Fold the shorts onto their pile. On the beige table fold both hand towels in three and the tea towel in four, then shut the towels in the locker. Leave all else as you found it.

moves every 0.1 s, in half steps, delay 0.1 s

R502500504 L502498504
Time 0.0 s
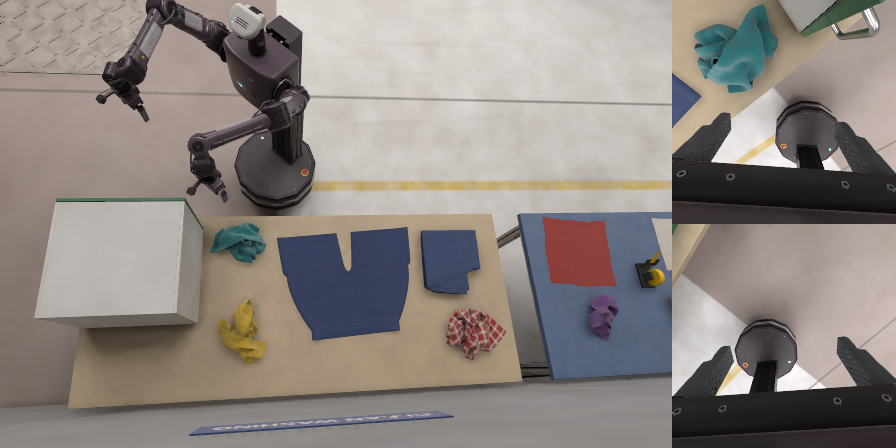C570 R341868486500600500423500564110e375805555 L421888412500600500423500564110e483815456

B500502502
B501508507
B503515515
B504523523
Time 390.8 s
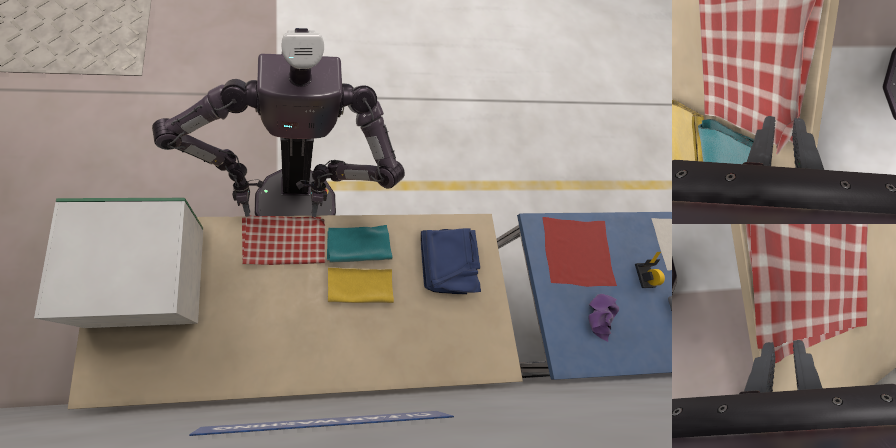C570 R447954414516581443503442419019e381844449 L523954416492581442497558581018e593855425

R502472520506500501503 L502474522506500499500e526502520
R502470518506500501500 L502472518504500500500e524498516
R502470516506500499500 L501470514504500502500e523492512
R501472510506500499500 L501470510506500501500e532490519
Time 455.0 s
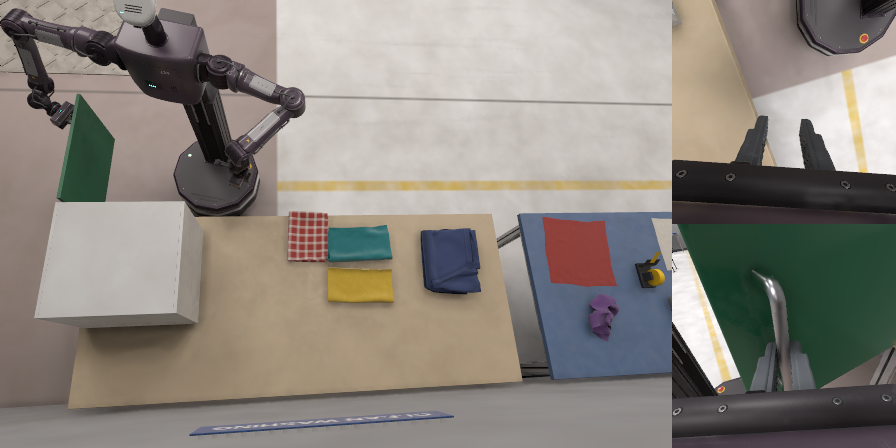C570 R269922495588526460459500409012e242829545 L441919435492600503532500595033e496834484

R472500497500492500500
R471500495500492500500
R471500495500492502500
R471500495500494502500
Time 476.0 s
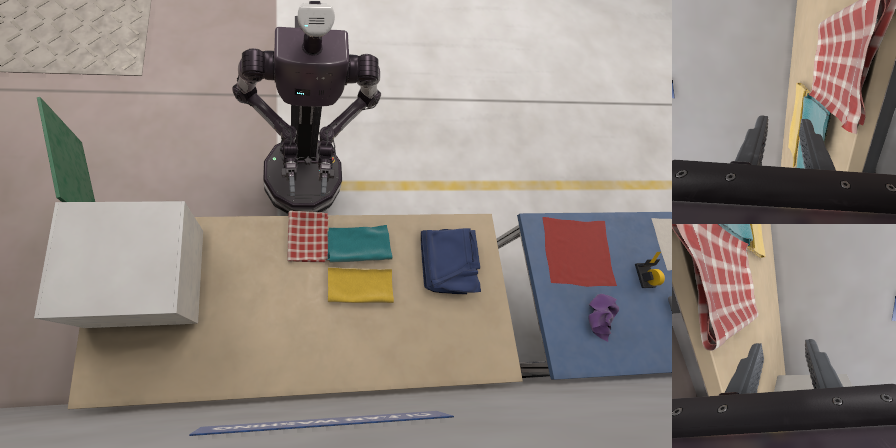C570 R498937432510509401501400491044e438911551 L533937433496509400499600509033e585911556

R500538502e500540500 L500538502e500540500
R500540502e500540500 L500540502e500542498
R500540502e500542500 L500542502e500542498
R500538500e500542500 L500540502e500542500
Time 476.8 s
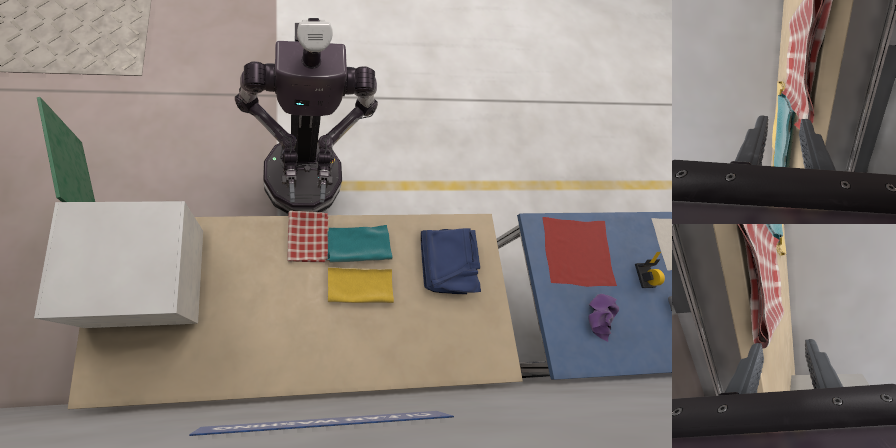C570 R498955432510509401500400491044e438929551 L533955433496509400499600509033e585929556

R498534502e498540500 L500534500e502540500
R500522502e498534500 L500522500e502534500
Re498518500 L500508502e502518500
hold
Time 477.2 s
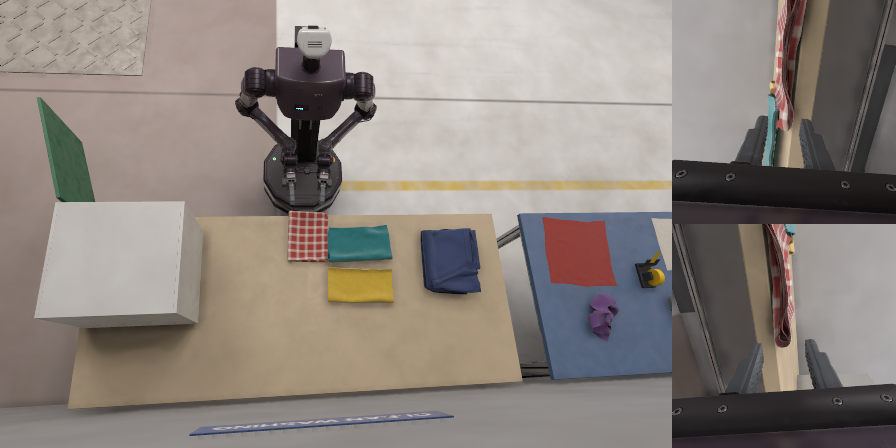C570 R498962432510509401500400491044e438937551 L533962433496509400499600509033e585937556

hold
hold
hold
R503502490500500500497 L495504488500500498513
R504506478500502500500 L490508477500498498525
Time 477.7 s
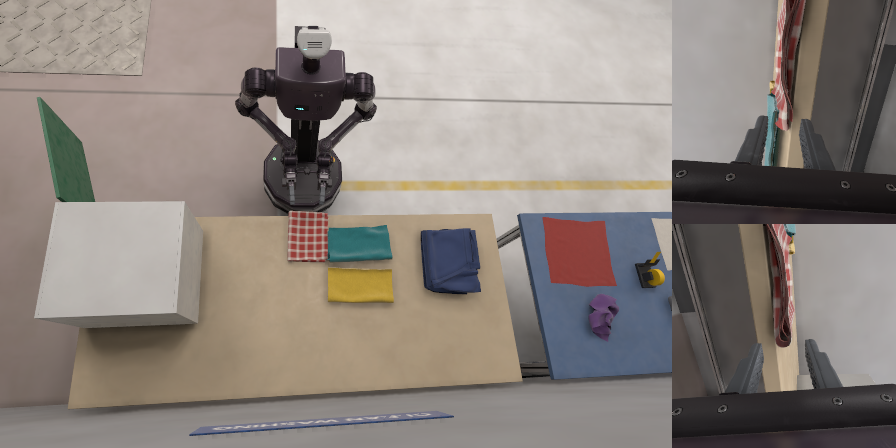C570 R498962432510509401500400491044e438938551 L533962433496509400499600509033e585938556

R506506473 L489508473
R506504475 L492506475500498500528
R504502480500502500495 L492502481
R502500482 L494500482
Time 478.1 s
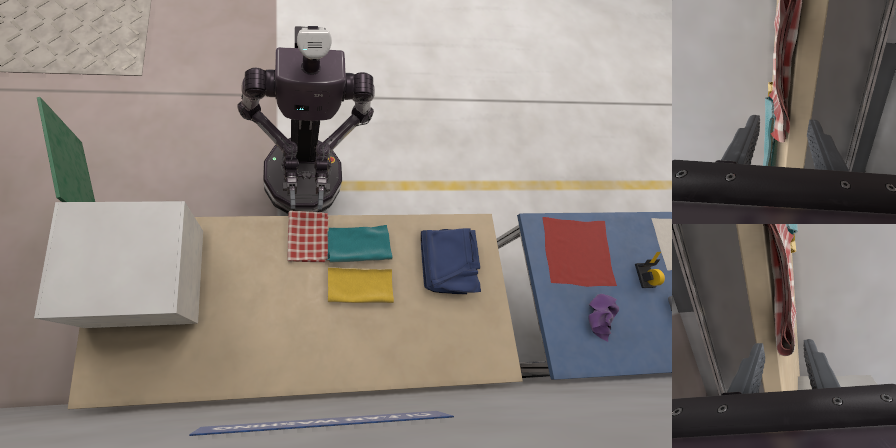C570 R499963427509509401500400491041e441939547 L531964428498509400500600509057e581940551

R502500484500500500500 L497502484
R502498484 L498502484
R500498484 L499500486
R499500486 L499500486
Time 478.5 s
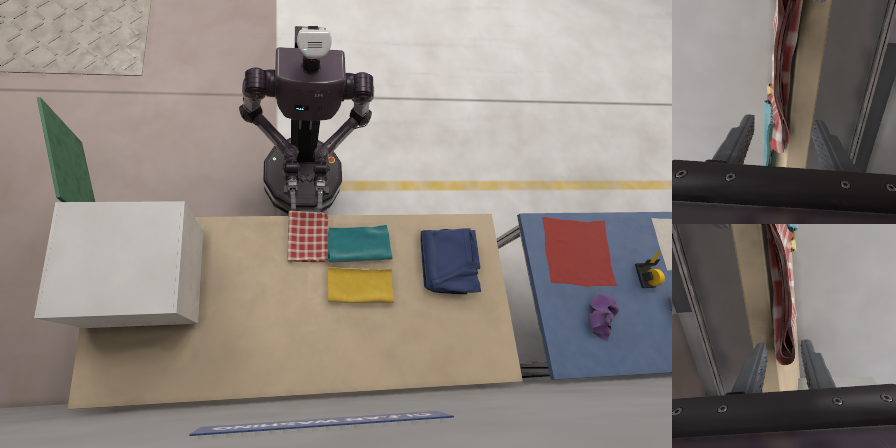C570 R499963422508509401500400491035e443941544 L530964424498509400500600509061e579941548

R499500488 L499500488
R501498490 L501498492
R499498494 L502498496
hold
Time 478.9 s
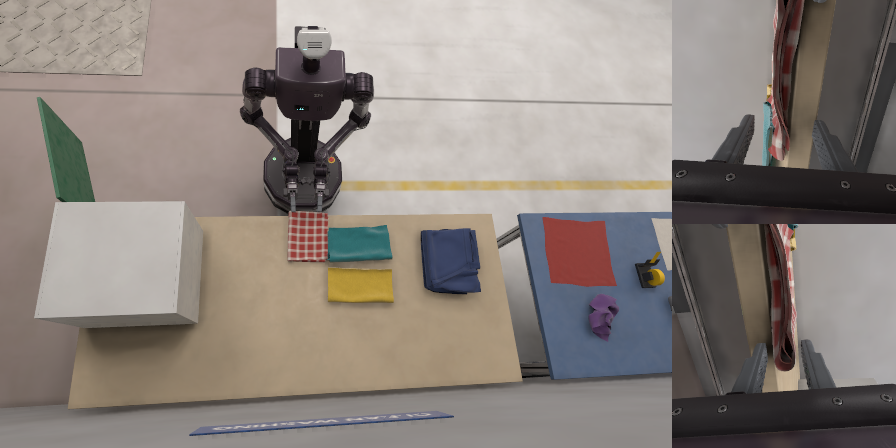C570 R499963419508509401500400491035e444941542 L530964421498509400500600509061e578941546

hold
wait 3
R502500502
hold
R502498502
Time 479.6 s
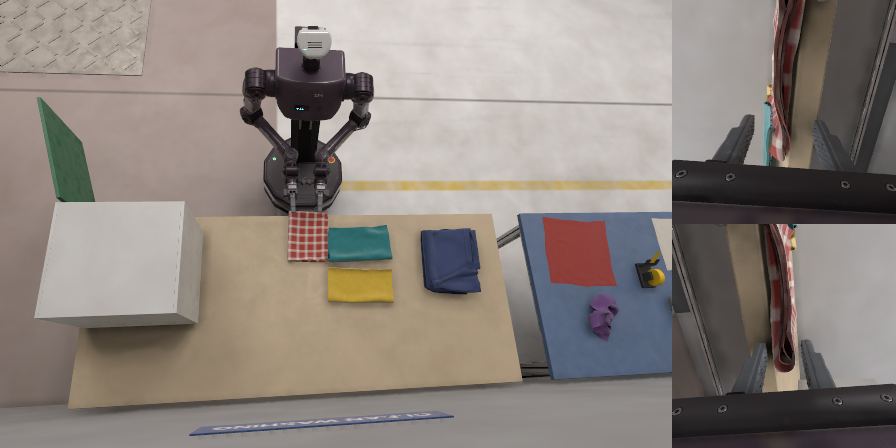C570 R499963419508509401500400491035e444941542 L530964420498509400500600509061e579941546

hold
hold
R500492502500500500497
R502484500500500500496
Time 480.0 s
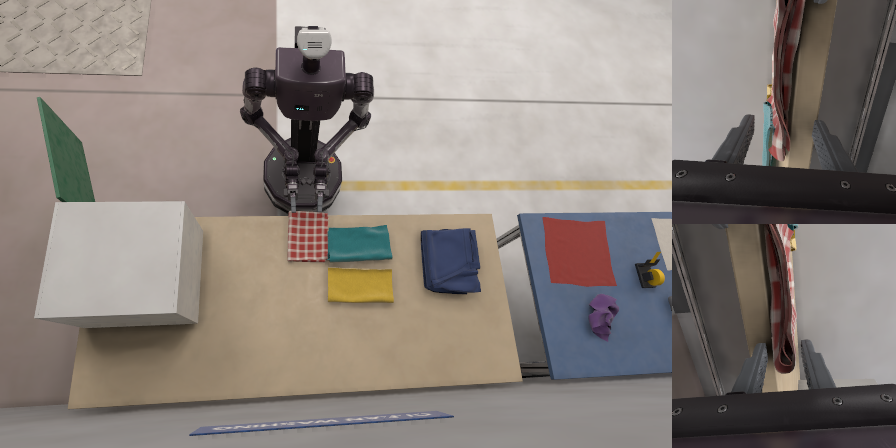C570 R500963419508509401500400491035e444941542 L530964420498509400500600509061e579941546

R502480498
R502480496
R499488492
R499494488
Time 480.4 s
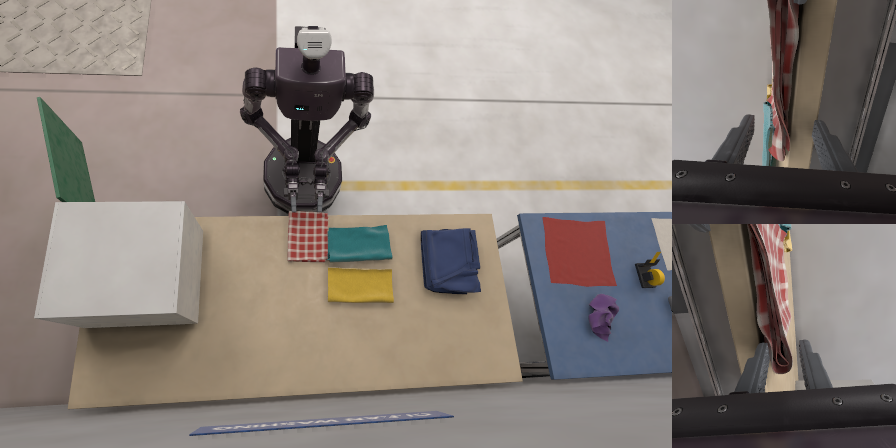C570 R500959418508509401500400491031e444941541 L530964420498509400500600509061e579941546

R500498484
R500498484
R501500490
hold
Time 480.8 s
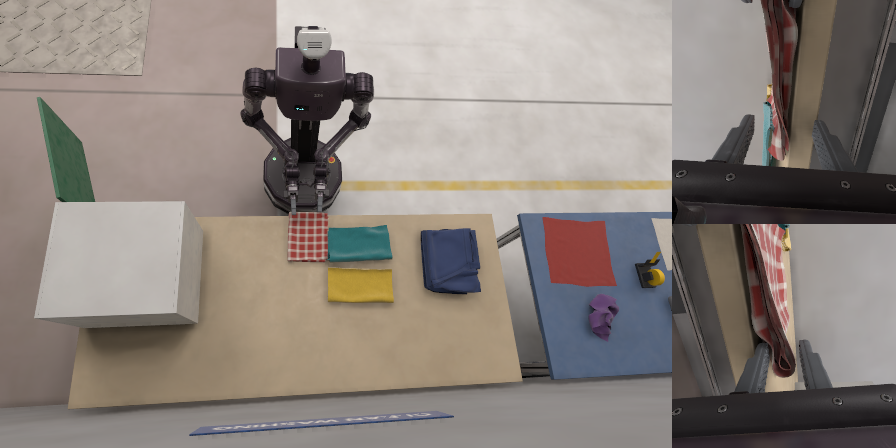C570 R500959414508509401500400491031e444942539 L530964420498509400500600509061e579941546

hold
hold
R500500502500500500493
R500504502500500500487
R500504502
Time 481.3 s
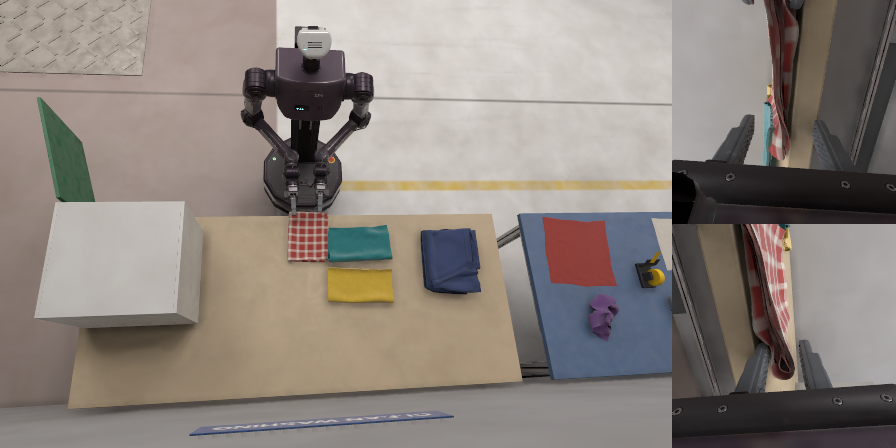C570 R500960414508509401500400491031e445942538 L530964420498509400500600509061e579941546

R500506502500500500481
R500508502
R500504502500500500493
R500504502
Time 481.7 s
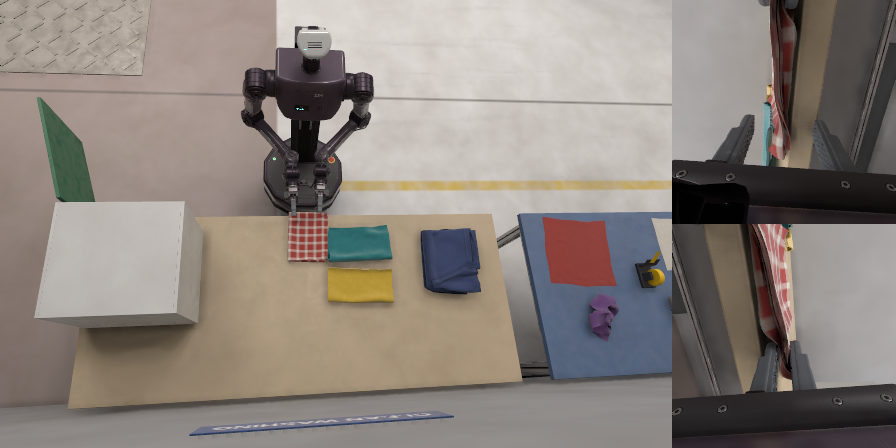C570 R500961414508509401500400491008e445942538 L530964420498509400500600509061e579941546

R500504502
R500504500
R500504500
hold
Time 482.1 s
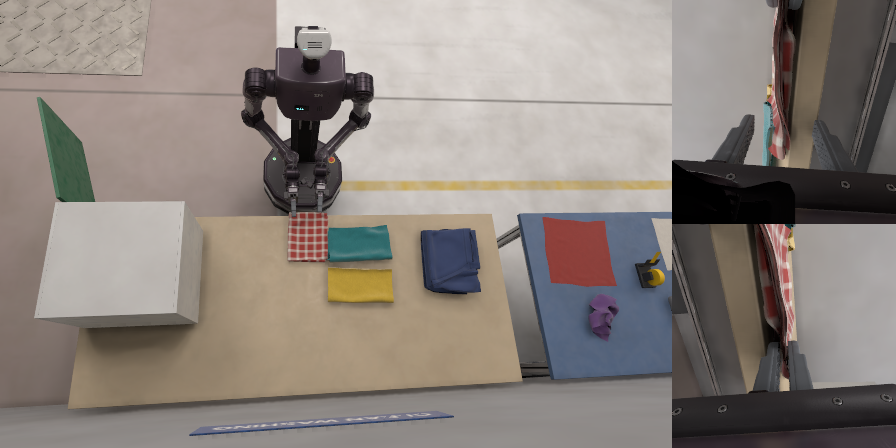C570 R500962414508509401500400491008e445942538 L530964420498509400500600509061e579941546

hold
hold
R497498512
R494500525
R495500529
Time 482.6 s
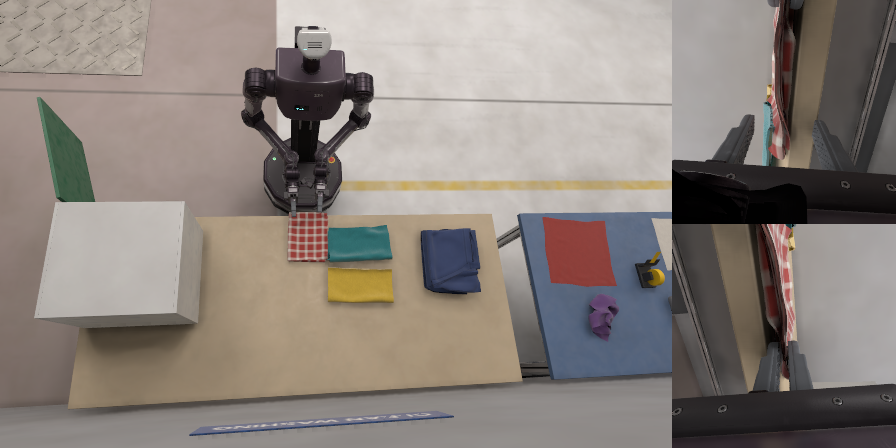C570 R500962415508509401500400491008e445942539 L530964420498509400500600509061e579941546

R495502529
R495502529
R494502527
R496502526
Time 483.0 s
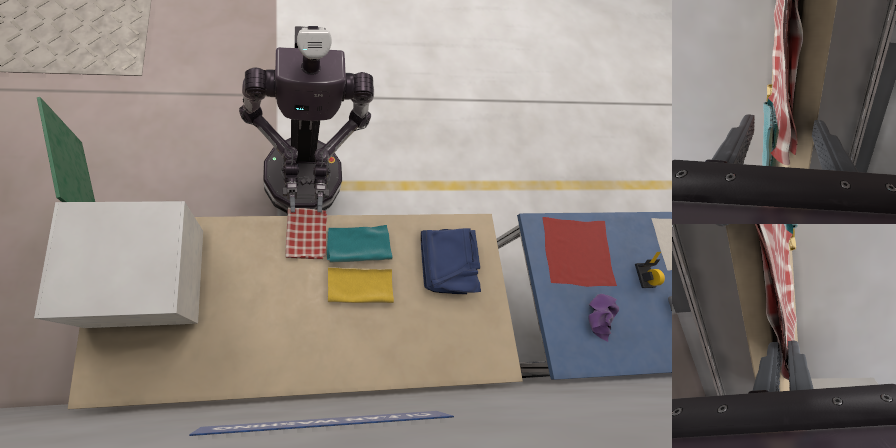C570 R499963421508509401500400491008e442941543 L530964420498509400500600509061e579941546

R496504524
R497502514
R499500506
hold
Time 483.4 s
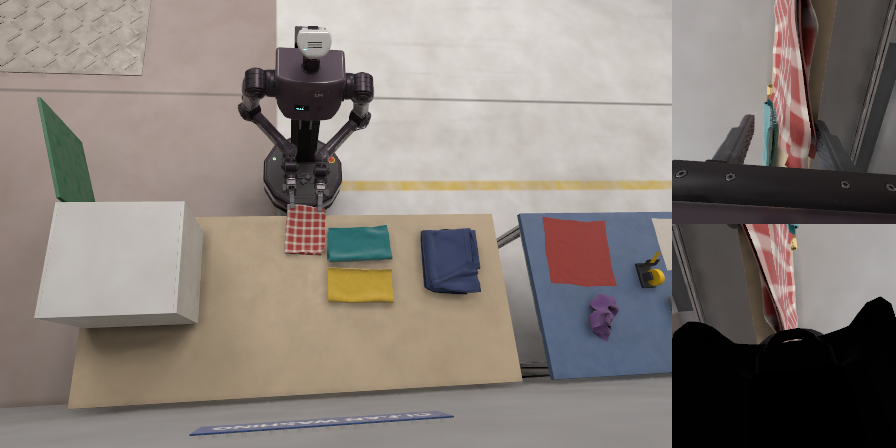C570 R498964425508509401500400491008e441940546 L530964420498509400500600509061e579941546

hold
hold
L492498503498500500494
L488496503498500500487
L491492507
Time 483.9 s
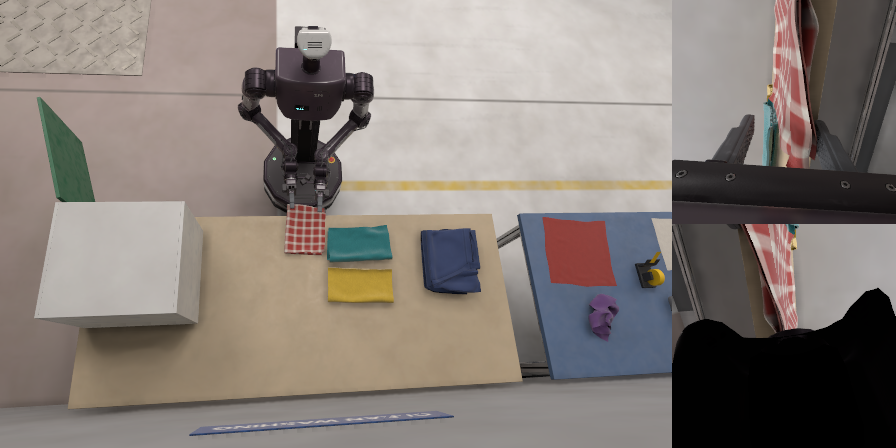C570 R498964426508509401500400491008e441940546 L529964420498508400500600508061e578941546

L495490511500500500488
L497490512
L499490512
L501494508
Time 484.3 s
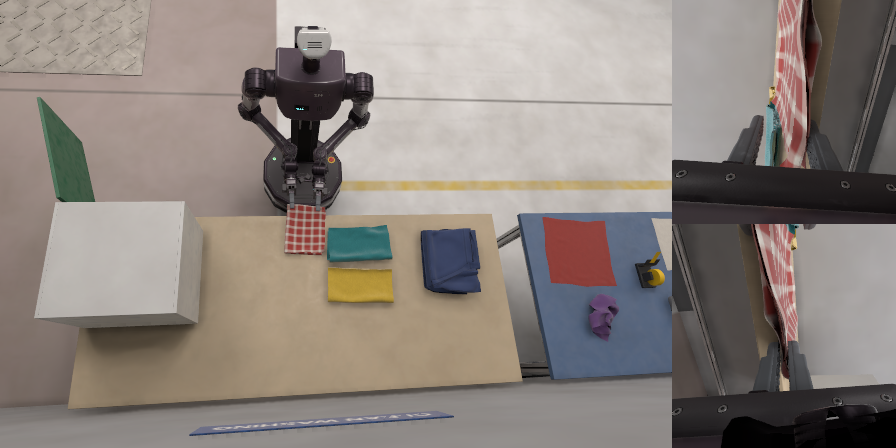C570 R498964426508509401500400491008e441940546 L528962422498508400500600508042e578941547

hold
hold
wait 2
L500494504500500500494
L500488504500500500491
